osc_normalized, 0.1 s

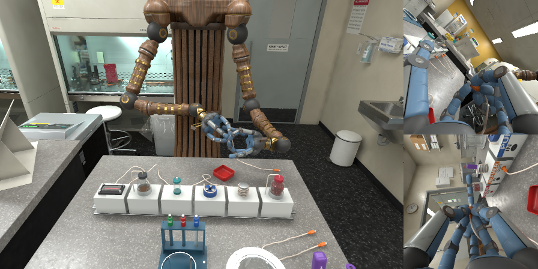R 591 174 236, 79 59 -18, -55 53 -65, 10, tips 0 -14 180, 15 1 180, 0 16 179, -15 0 180. L 621 177 230, 11 -99 11, 13 12 98, 6, tips 0 13 162, 116 0 177, 0 -12 162, -115 0 177. Base. Camera 1658 66 812, -88 -2 -47, -3 100 2

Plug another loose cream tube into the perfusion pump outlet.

[0.000, 0.000, 0.000, 0.000, 0.000, 0.000, 0.93, 0.000, 0.014, -0.003, -0.016, 0.001, -0.003, 0.000, 0.018, -0.005, -0.014, 0.000, 0.004, 0.000, 0.000, 0.000, 0.000, 0.000, 0.000, 1.00, 0.000, 0.000, 0.000, 0.000, 0.000, 0.000, 0.000, 0.000, 0.000, 0.000, 0.000, 0.000, 0.000, 0.000, 0.000]
